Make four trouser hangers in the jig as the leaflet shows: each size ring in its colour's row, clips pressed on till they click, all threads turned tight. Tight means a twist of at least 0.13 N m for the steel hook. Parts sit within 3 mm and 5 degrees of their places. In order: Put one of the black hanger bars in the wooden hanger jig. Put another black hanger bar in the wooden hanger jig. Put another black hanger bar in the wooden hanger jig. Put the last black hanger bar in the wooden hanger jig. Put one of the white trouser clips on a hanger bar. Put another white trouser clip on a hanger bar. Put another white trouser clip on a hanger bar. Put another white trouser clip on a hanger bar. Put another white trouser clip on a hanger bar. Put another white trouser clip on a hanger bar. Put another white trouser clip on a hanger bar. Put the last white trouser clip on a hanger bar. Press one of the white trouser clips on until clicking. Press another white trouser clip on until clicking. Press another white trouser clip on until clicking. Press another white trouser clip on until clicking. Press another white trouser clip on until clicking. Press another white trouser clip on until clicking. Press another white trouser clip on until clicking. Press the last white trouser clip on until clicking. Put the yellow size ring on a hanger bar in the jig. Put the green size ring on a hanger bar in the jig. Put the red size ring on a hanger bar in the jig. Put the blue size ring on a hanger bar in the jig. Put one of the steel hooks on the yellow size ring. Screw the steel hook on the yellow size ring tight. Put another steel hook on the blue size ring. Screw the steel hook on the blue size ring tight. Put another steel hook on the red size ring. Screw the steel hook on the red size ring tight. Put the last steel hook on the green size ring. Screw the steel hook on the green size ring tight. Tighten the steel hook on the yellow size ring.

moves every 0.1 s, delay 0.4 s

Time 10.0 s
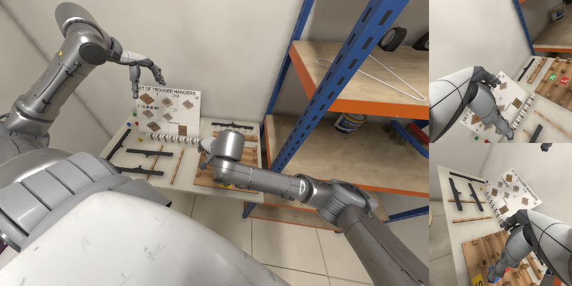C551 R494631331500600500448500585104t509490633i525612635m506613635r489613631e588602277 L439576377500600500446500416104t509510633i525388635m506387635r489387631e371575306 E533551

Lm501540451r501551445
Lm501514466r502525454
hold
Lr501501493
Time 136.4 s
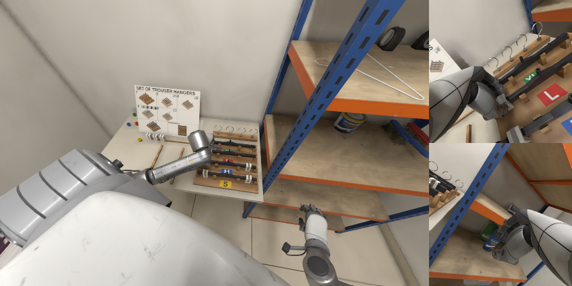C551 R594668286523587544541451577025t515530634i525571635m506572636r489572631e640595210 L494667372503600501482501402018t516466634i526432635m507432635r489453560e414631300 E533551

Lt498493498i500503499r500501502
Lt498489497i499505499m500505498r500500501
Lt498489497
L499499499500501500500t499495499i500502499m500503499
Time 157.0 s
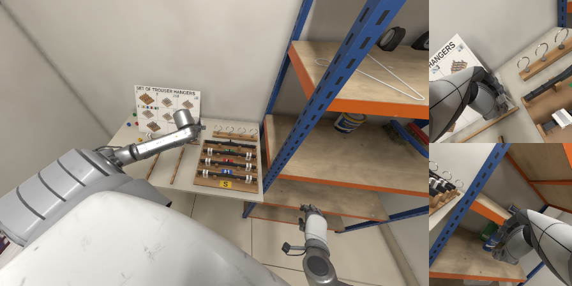C551 R594668286523587544541451577025t515530634i525571635m506572636r489572631e640595210 L478657392500600500486500401017t516465634i525432635m507432635r489454560e402615315 E533551

L507499497t498489497i499505499m500506498
Lt498492498i500504499m500504498
Lt498494498i500503499
Lt498495499i500502500m499503499r500500501
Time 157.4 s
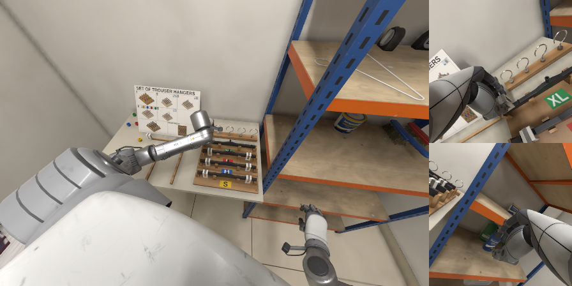C551 R594668286523587544541451577025t515530634i525571635m506572636r489572631e640595210 L495656389500600500486500401017t516465634i526432635m507432635r489454560e415620320 E533551

Lt498496499i500501500m500502500r500500502
Lt498493498i500502499m500503499r500501502
Lt498494498
Lt498494499
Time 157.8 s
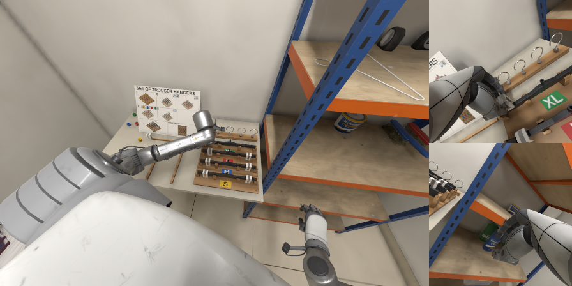C551 R594668286523587544541451577025t515530634i525571635m506572636r489572631e640595210 L497656389501600499486499401018t516466634i526432635m507432635r489454560e417621320 E533551

L499500499t498493499i499503500m499504499r500500501
L498500500t499488497i499505499m499506498
Lt499486496i499506499m499507498r500499500
Lt498490497i500504499m500505498r500499499
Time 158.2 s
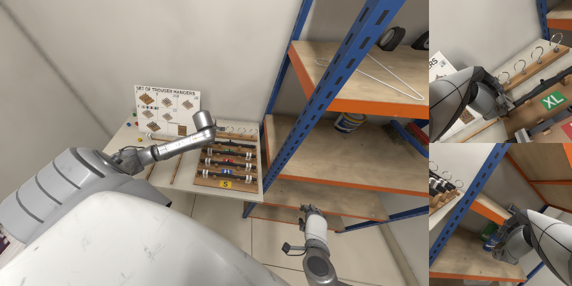C551 R594668286523587544541451577025t515530634i525571635m506572636r489572631e640595210 L497656389501600499486499401019t516467634i526432635m507432635r489454562e417621320 E533551

Lt498493498i500503499m500504498
Lt498495498i500502499
L500500498501500500500t498496499m500502499r500501501
L500502498502501500500t499496499i500501500r500502503
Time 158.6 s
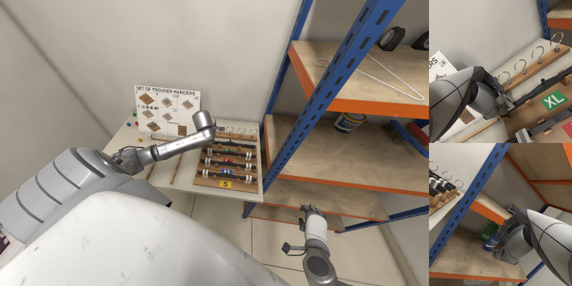C551 R594668286523587544541451577025t515530634i525571635m506572636r489572631e640595210 L497656389501600499486499401018t516466634i526432635m506432635r489454562e416621320 E533551

L500505498502502500500t499494499r500502504
L499508499t499491498i499503500m500504499r500500501
L499512499t499492498i499503499r500499499
L500515499t499495498m500504499e501503497
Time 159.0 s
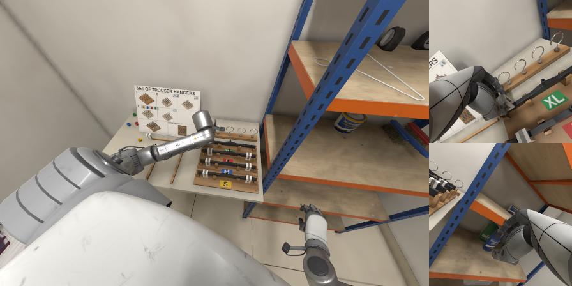C551 R594668286523587544541451577025t515530634i525571635m506572636r489572631e640595210 L497657389501600499486500401019t516467634i526432635m507432635r489454562e416621320 E533551

L500516499t499496499i500502499m500503499e501503497
L500515499t499497499i500501500m500502499r500501501e502503497
L500511499t499494499i500502500m500503499r500501502
L500508499t499493499r500501501
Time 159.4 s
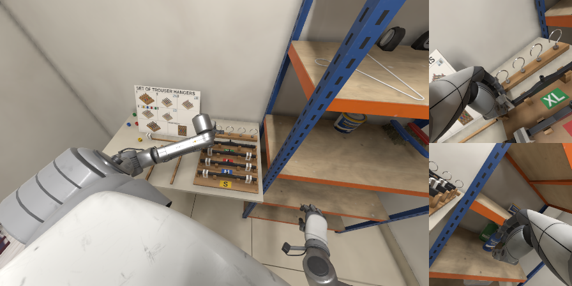C551 R594668286523587544541451577025t515530634i525571635m506572636r489572631e640595210 L497660389501600501484501401019t516466634i526432636m507432635r489455564e416622318 E533551

L499505499t499493498
Lt499495499
Lt499496499i500502499m499503499
Lt499497499i500501499m499502499r500500501
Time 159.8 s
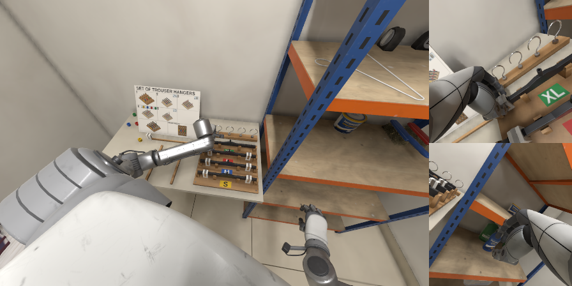C551 R594668286523587544541451577025t515530634i525571635m506572636r489572631e640595210 L497667389501600501484501401019t516467634i526432636m507432635r489455564e416623317 E533551

Lt499497499r500500502
Lt499497499
Lt500495499r500500502
Lt500497500m500501500r500500501
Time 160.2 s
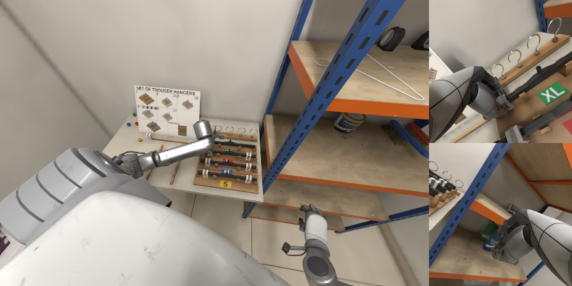C551 R594668286523587544541451577025t515530634i525571635m506572636r489572631e640595210 L497668389501600501484501401019t516467635i526432636m507432635r489456565e416624316 E533551

L500499499500501500500t500500501i500500501m500500501r500500499
Lt500501500i500499500m500499500
hold
Lt500501499i500499499m500499499
Lt500502500i500498500m500498500
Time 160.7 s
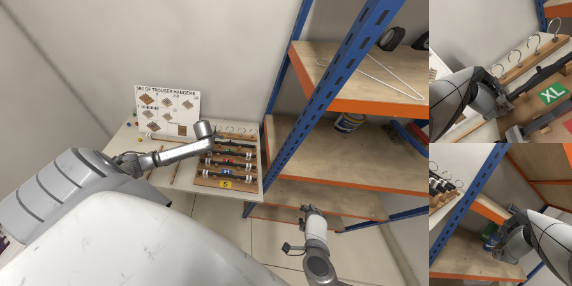C551 R594668286523587544541451577025t515530634i525571635m506572636r489572631e640595210 L497668389501600501484501401020t516467635i526431635m506432635r489456567e416624316 E533551

L499492499t499505500i500495500m500495500
L499480499m500495500r500501503
L494475500500499500500r500501504
L485479501r500501504
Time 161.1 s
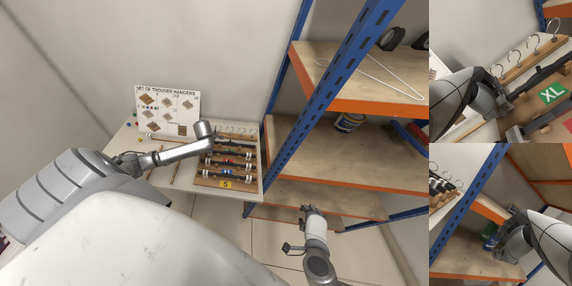C551 R594668286523587544541451577025t515530634i525571635m506572636r489572631e640595210 L497668389501600501483501401022t515469634i526430635m506431635r489456566e416623316 E533551

L474486503i499500500
L464493505r500500502
L456499507e468484492
L450501508e465481489
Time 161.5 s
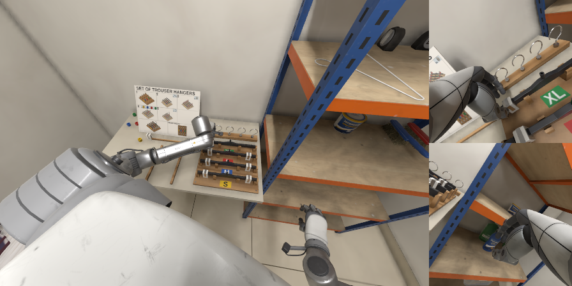C551 R594668286523587544541451577025t515530634i525571635m506572636r489572631e640595210 L495661389501600501484501401032t515473635i526426635m507425635r489457569e415622318 E533551

L447502508500499500500e465480487
L446502508e467479486
L446502508e470479486
L446502508e472479486
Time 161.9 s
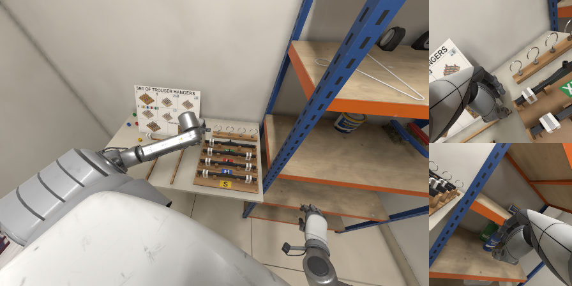C551 R594668286523587544541451577025t515530634i525571635m506572636r489572631e640595210 L479659392501600501484501401032t515473635i525426635m507425635r489457571e404616315 E533551

L446503508e475479487
L446503508e477478489
L447502508501499501500e480478490
L447502508
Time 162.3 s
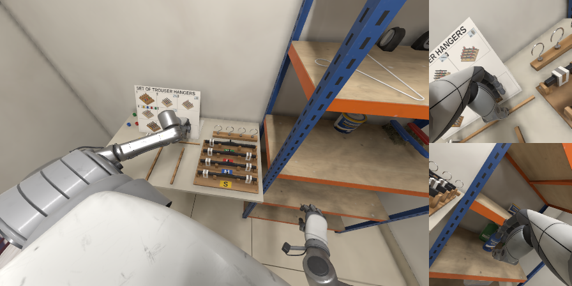C551 R594668286523587544541451577025t515530634i525571635m506572636r489572631e640595210 L456660396501600501484501401032t515473635i525426635m507425635r489457571e389607309 E533551

L447503508500499501500
L446503507
L448502507
L452502507
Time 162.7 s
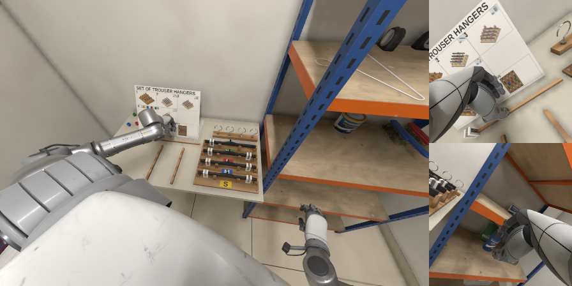C551 R594668286523587544541451577025t515530634i525571635m506572636r489572631e640595210 L433662400501600501485501401032t515473635i525426635m507425635r489457571e379597303 E533551

L461501506
L472500504
L480500502
L484500501
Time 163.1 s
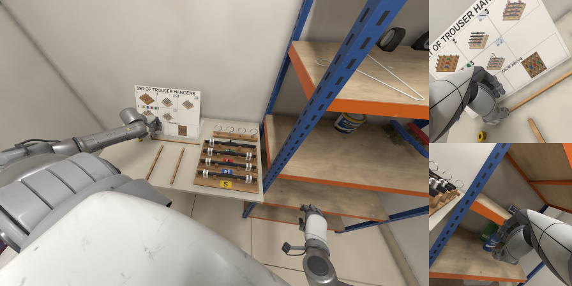C551 R594668286523587544541451577025t515530634i525571635m506572636r489572631e640595210 L411664403500600500486500401032t515473635i525426635m507425635r489457571e373588301 E533551

L486502500
L488504501
L492504500
L496501499
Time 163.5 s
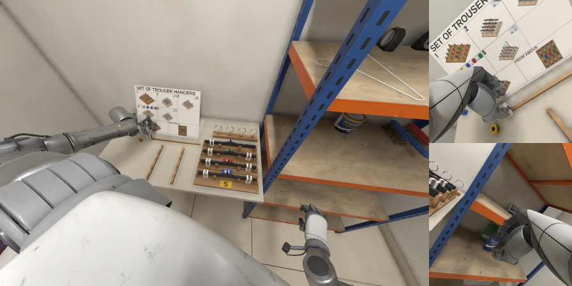C551 R594668286523587544541451577025t515530634i525571635m506572636r489572631e640595210 L399665405500600500486501401032t515473635i525426635m506425635r489457571e371583301 E533551

hold
hold
L501499499
L501499499
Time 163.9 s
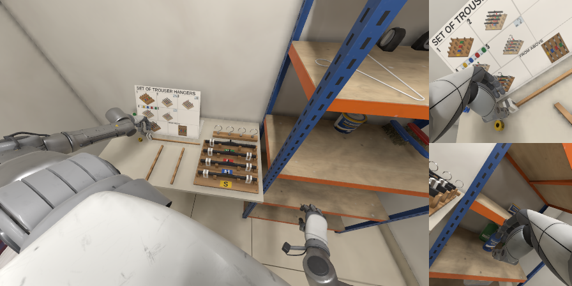C551 R594668286523587544541451577025t515530634i525571635m506572636r489572631e641595210 L394666406500600501486501401032t515473635i525426635m506425635r489457571e371582302 E533551

hold
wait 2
L501498498
L502498498
hold
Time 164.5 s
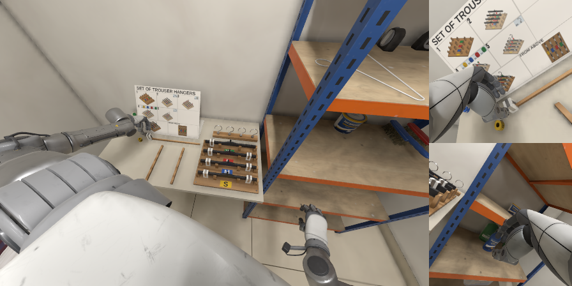C551 R594668286523587544541451577025t515530634i525571635m506572636r489572631e640595210 L394666406500600501486501401032t515473635i525426635m506425635r489457571e371582302 E533551

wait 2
L500507500
L501515501499499500500
L501518500
L500515499500500500500
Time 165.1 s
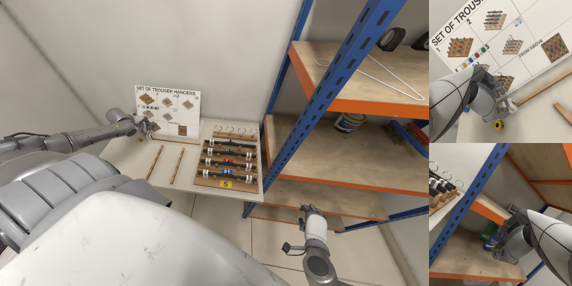C551 R594668286523587544541451577025t515530634i525571635m506572636r489572631e640595210 L395666406500600501486501401032t515473635i525426635m506425635r489457571e371582302 E533551

L500509498
L501503498
L500500499
hold
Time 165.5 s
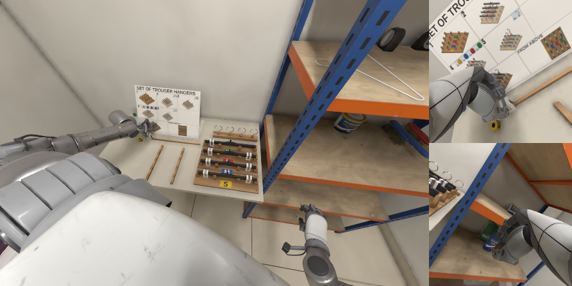C551 R594668286523587544541451577025t515530634i525571635m506572636r489572631e640595210 L395672407500600499487499401032t515473635i525426635m506425635r489457571e373586303 E533551

hold
hold
Lt501495500i500502500m500503500
L500498498500501500500t501494500i500504500m500505500
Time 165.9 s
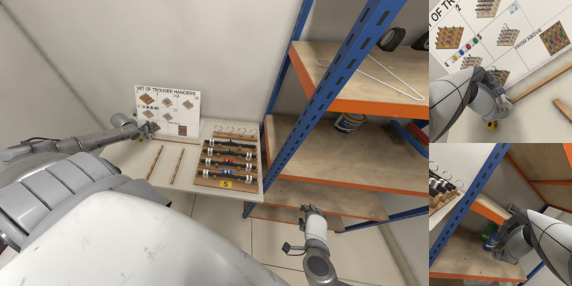C551 R594668286523587544541451577025t515530634i525571635m506572636r489572631e640595210 L395675407500600500486500401032t515473635i525426635m506425635r489457571e374588303 E533551

Lt501494500
L501499499500499500500i500504500m500504500
L501499499500500500500i500499500m500501500
L501498498t502483495i499507498m500508497r500500498
L503492498t503469488i498513496m500514494r500500497
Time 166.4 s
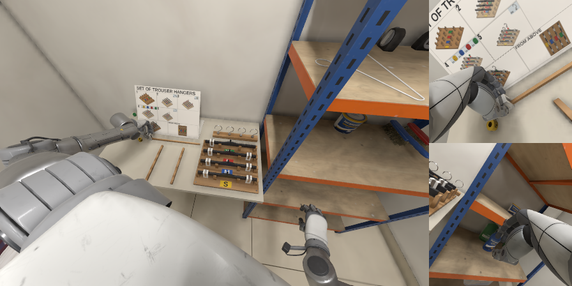C551 R594668286523587544541451577025t515530634i525571635m506572636r489572631e640595210 L395675407500600500485500401024t515469635i525428635m506429635r489457571e374588303 E533551

L508486497501499500500t504468486i498516495m499516493r500500497
L513486497t503472488i498515495r500500497
L518490495t502476490i499513496m499514494r500500497
L526492495t501479492i499512496m500512495r500500497
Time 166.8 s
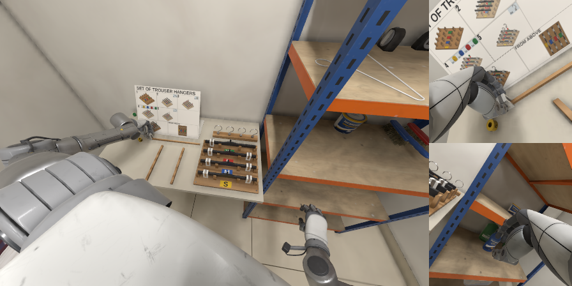C551 R594668286523587544541451577025t515530634i525571635m506572636r489572631e640595210 L395675406500600500485500401018t516464634i525430635m507431635r489457570e374588303 E533551

L533491494t501482494i499509498m500510497r500499497
L543490492t501484495m500508497r500499497
L550489491t500486496i499508498r500499497
L554488490t500489496i500506498m500506497r500499497
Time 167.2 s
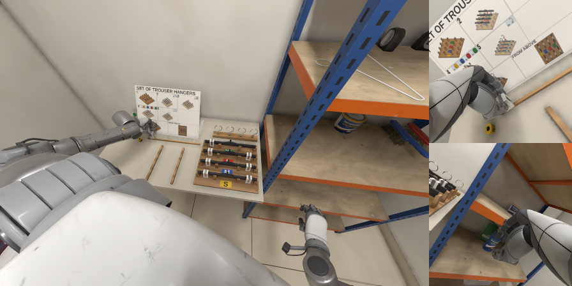C551 R594668286523587544541451577025t515530634i525571635m506572636r489572631e640595210 L401670405500600500486500401017t516464634i525431635m506432635r489457566e373588301 E533551

L554488490499500500500t500491497i500504499m500505498e513514511
L554488490t500493498i500503499m500504499r500499498e515514513
L554488491t500490497i499504499m499505498r500498499e518515514
L554488490t501485495i499507498m499508497r500499500e521517515
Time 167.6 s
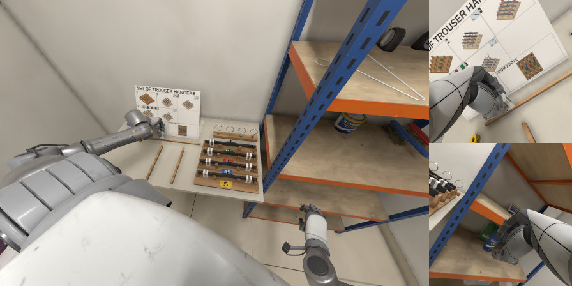C551 R594668286523587544541451577025t515530634i525571635m506572636r489572631e640595210 L420666403500600501486501401018t516465634i525431635m507432635r489456563e375593301 E533551

L554488490t501484495e523518516
L554488490t501482495i499508498m500509497e526518518
L554488491t501481494i499509497m500510496e529518519
L554488491t501482494r500500499e532518520
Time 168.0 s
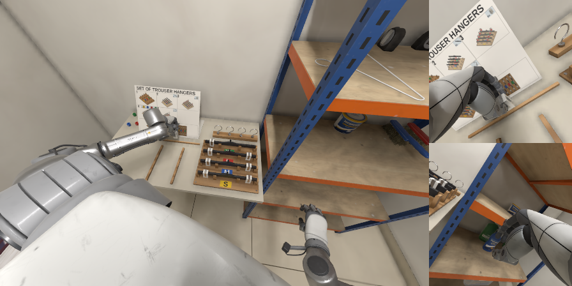C551 R594668286523587544541451577025t515530634i525571635m506572636r489572631e640595210 L443661399500600500487500401018t516465634i525431635m507431635r489454560e382600305 E533551

L554489490t500485495i499507498m499508497e535517520
L554490490t500488496i499506498m499507497e538516520
L553491490t500489497i499505499e540516519
L554492490t500490497m500506498e543515518
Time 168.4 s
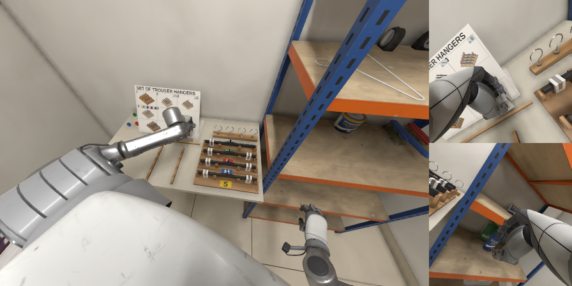C551 R594668286523587544541451577025t515530634i525571635m506572636r489572631e640595210 L466656395500600500487500401017t516464634i526431635m507432635r489454561e392608312 E533551

L555493490t500488497e546513517
L554494490t500488497e547511516
L554494490t500489497
L554494490t500491497i500504499m500505498
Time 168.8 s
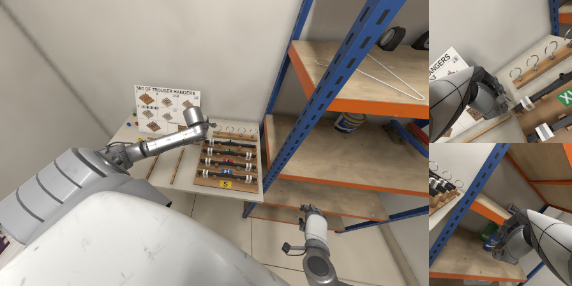C551 R594668286523587544541451577025t515530634i525571635m506572636r489572631e640595210 L489653392500600500487500401018t516465634i525431635m506432635r489454560e408615320 E533551

L554495490t499493498i500503499m500504498
L554497491t499494498
L553501491t499493498r500500501e549501507
L551508490t500490497i499504499m500505498e546500503
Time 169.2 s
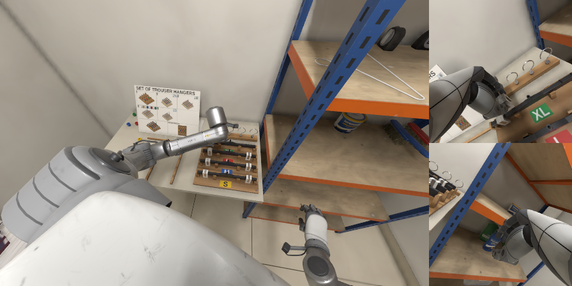C551 R594668286523587544541451577025t515530634i525571635m506572636r489572631e640595210 L513650388500600500487500401018t516465634i525431635m507431635r489454560e427620327 E533551

L547514491t500485495i499506498m499507497e543501499
L538515493t501483495i499507498m499508497e534501497
L526512495t501482495i499508498m499509497
L512506497t501480493i499509497m500510496r500500499
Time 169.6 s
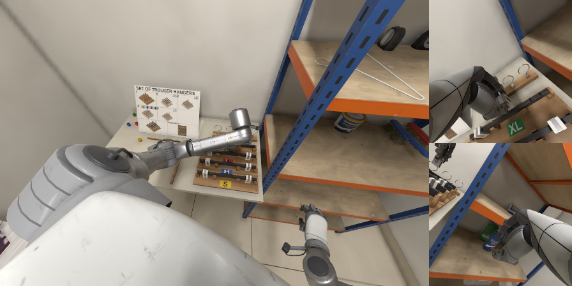C551 R594668286523587544541451577025t515530634i525571635m506572636r489572631e640595210 L536651384499600500487499401019t516466634i526431635m507432635r489454560e449622331 E533551

L502502498t501481494
Lt500485495i499508498m500508497
L498499500t500487496i499506498
Lt500489497i499506499m499507498
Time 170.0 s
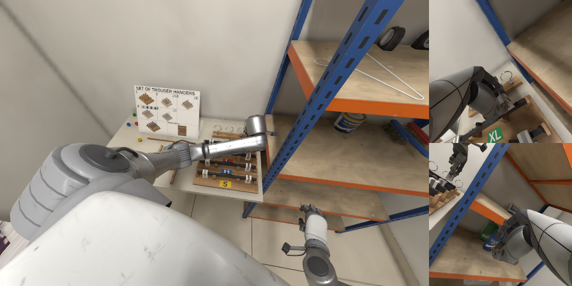C551 R593668286523587544541451577025t515530634i525571635m506572636r489572631e639595210 L551656382499600500487499401017t516464634i525431635m506432635r489454561e463622330 E533551

Lt499490497i499505499m500506498
Lt499490497
Lt499492498i500504499m500504498
L498499500t499494498i500503499
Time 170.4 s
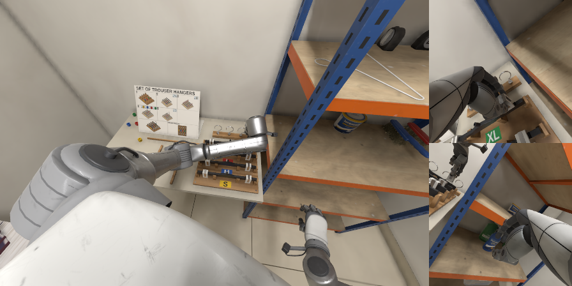C551 R594668286523587544541451577025t515530634i525571635m506572636r489572631e640595210 L551657382500600500487500401017t516465634i525431635m507432635r489454560e464623330 E533551

L497500500t499495499i500502499m499503499r500500501
Lt499496499r500500502
Lt499492498i500503499m500504499
L499499500t500488497i499505499m500506498
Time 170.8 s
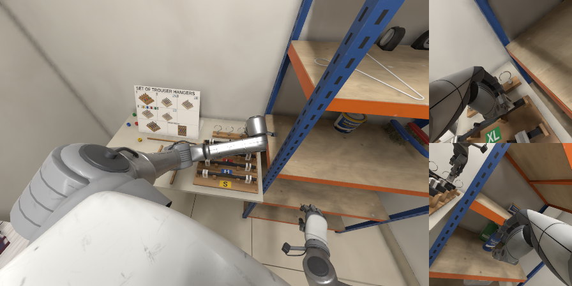C551 R594668286523587544541451577025t515530634i525571635m506572636r489572631e639595210 L551657382500600500487500401018t516465634i525431635m507432635r489454560e464623330 E533551

Lt500487496r500500499
L498499499500501499500t500488497
L498500497501502498500t500490497
L497503496501502497500t499491498i500504499m500505498
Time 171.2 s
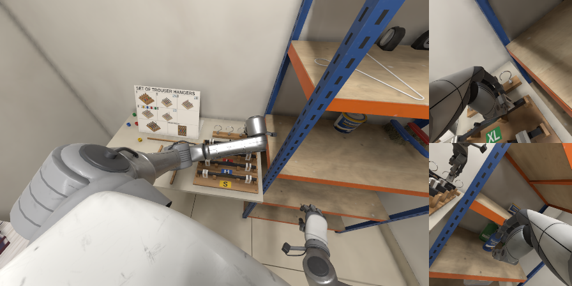C551 R594668286523587544541451577025t515530634i525571635m506572636r489572631e640595210 L551657382500600500486500401019t516466634i526431635m507432635r489454562e464623330 E533551

L498508497t499493498m500504498
L499512499t499493498i500503499
L499514500t499494498i500502499m500503499
L499515500t499494498r500500501
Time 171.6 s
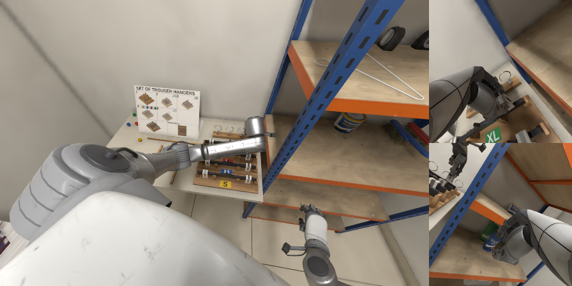C551 R594668286523587544541451577025t515530634i525571635m506572636r489572631e639595210 L550657382502600500485501401018t516465634i525431635m507432635r489454561e463623329 E533551

L499515499t499492498i499503499m500504499
L499512499t500487497i499506499m499507498
L499508500t501481494i499508498m499509496
L499504500t501482494r500500499
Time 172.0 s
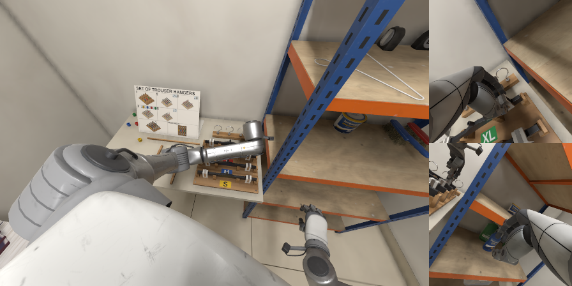C551 R594668286523587544541451577025t515530634i525571635m506572636r489572631e640595210 L550663381503600500484501401019t516466634i526431635m507432635r489454561e461625327 E533551

L499502499t500487496i499506498m500507497
Lt500490497i499505499m500505498
Lt499492498i499504499
Lt499492498
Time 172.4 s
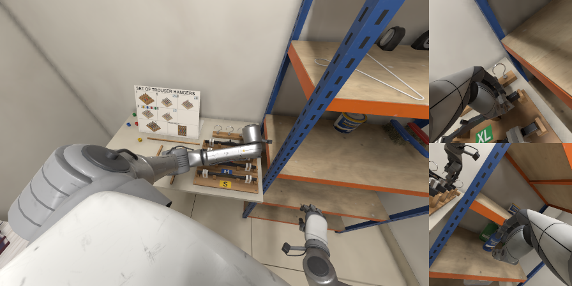C551 R594668286523587544541451577025t515530634i525571635m506572636r489572631e640595210 L551668381503600500484501401017t516465634i526431635m507432635r489454562e461626326 E533551

Lt499492498m500504499
Lt499493498i500503499
L499499500500501500500t500496499i500502499m500502499
Lt500499500i500501500m500501500
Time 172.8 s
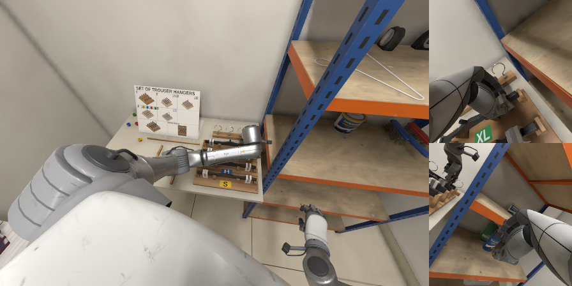C551 R594668286523587544541451577025t515530634i525571635m506572636r489572631e640595210 L550668381503600501484501401018t516466634i525431635m507432635r489454561e461626325 E533551

L499499499500501500500t500501500i500499500m500499500
hold
Lt500501500i500498500m500499500
Lm500499500
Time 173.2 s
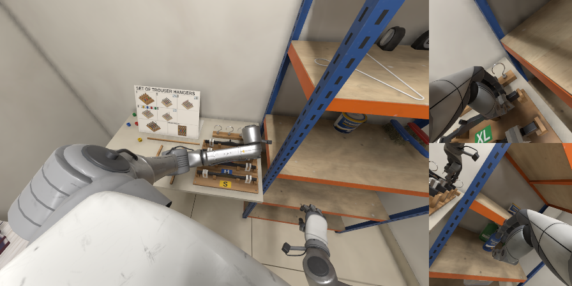C551 R594668286523587544541451577025t515530634i525571635m506572636r489572631e640595210 L550668381503600500483501401019t516466634i526431635m507432635r489454561e461626326 E533551

L499494500t499504499i500495500m500496499
L499486500t499506499m500495499r500502505e501495506
L499480500500499500500t499505500m500496500r500501506e501494508
L499479499r500501506
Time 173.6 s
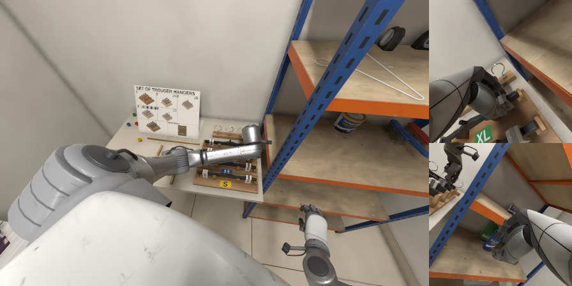C551 R594668286523587544541451577025t515530634i525571635m506572636r489572631e640595210 L551668381503600500483501401022t515468635i526430635m507430635r489454561e461626326 E533551

L498484499r500501506
hold
Lr500501503
hold
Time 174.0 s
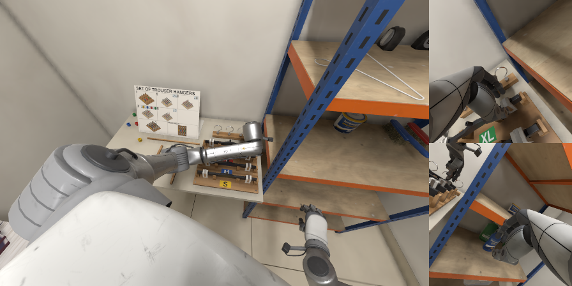C551 R594668286523587544541451577025t515530634i525571635m506572636r489572631e640595210 L550662381503600501484501401032t515473634i526425635m507425635r489455566e461625327 E533551

Lr500500501
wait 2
Lt500498500i500497501
Lt502486500i501482501m500488503r500501505
Lt508458492i503451493m500461504r499494532
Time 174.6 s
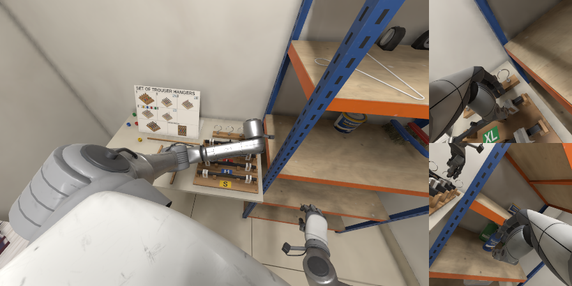C551 R594668286523587544541451577025t515530634i525571635m506572636r489572631e640595210 L550660381502600500484501401033t515474634i526425635m507425635r489457571e461624328 E533551

Lt513435476i503434477m499430490r495452557
Lt513437467i502442469m498433480r492403539
Lt509461474i500470478m498457478r492401505
Lt504485486i500489490m498482486r498439481
Lt500500499i499502502m499491492
Lt499506503i493523519m499515510r501499498
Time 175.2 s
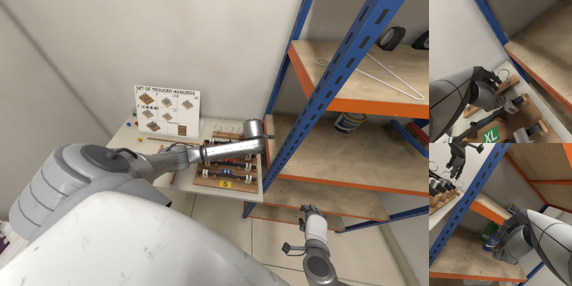C551 R594668286523587544541451577025t515530634i525571635m506572636r489572631e640595210 L550660381502600500484501401039t521435628i528377629m507384639r488449608e461624328 E533551

Lt497520502i490557531m499570519r502542517
Lt495537491i491585524m501606487r506591501
Lt494546482i496575508m503588455r508596463
Lt496534481m503542452r506558445
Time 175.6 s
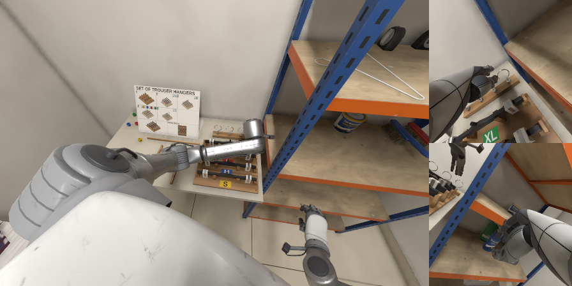C551 R594668286523587544541451577025t515530634i525571635m506572636r489572631e640595210 L550660381502600500484501401039t530398603i529347607m505339615r481351613e461624328 E533551

Li502522496r503517460
Lt500503495i501507498
Lt500501498m500500494r500501495
L493497500501502500500t500500498r500500497
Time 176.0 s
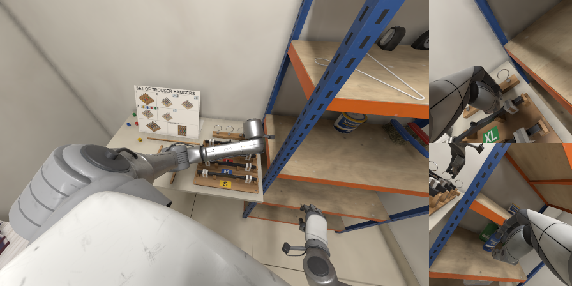C551 R594668286523587544541451577025t515530634i525571635m506572636r489572631e640595210 L550660381502600500484501401000t523437603i516424639m505444609r487440613e461624328 E533551

L481492502502507499500
L467489504503513498500
L455488506503517498500
L448489507504519498500e432484505
